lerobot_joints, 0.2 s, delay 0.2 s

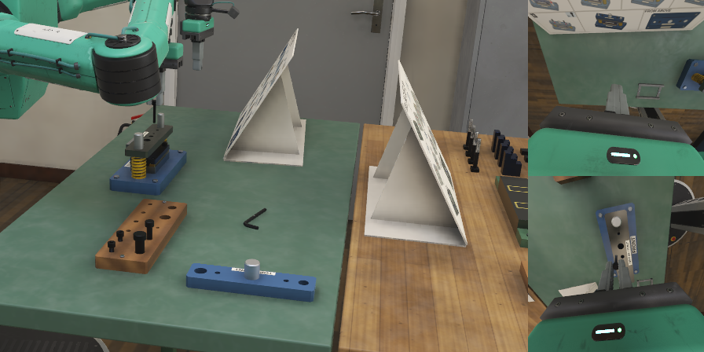R joints 89 36 -77 128 -83 101 13, 412 -108 180, 0 0 -100, -98 18 0, 10. L joints 99 59 -89 121 98 -95 46, 481 263 181, 0 0 -100, -29 -96 0, 0. Torso joints 621. Base. Camera 589 -1694 582, 4 94 -34, 100 -2 5
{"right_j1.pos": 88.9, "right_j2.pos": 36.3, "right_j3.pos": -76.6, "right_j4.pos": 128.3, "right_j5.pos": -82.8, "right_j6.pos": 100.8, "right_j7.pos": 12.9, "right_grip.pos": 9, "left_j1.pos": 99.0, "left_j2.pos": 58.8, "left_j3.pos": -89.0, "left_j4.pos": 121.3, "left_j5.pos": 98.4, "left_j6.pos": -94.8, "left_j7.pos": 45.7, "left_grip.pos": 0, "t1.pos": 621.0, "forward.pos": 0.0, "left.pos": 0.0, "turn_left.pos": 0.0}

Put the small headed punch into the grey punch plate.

{"right_j1.pos": 88.1, "right_j2.pos": 29.4, "right_j3.pos": -80.1, "right_j4.pos": 126.5, "right_j5.pos": -86.1, "right_j6.pos": 98.2, "right_j7.pos": 17.6, "right_grip.pos": 0, "left_j1.pos": 99.1, "left_j2.pos": 58.8, "left_j3.pos": -88.8, "left_j4.pos": 121.3, "left_j5.pos": 98.6, "left_j6.pos": -94.9, "left_j7.pos": 45.8, "left_grip.pos": 0, "t1.pos": 619.5, "forward.pos": 0.0, "left.pos": 0.0, "turn_left.pos": 0.0}
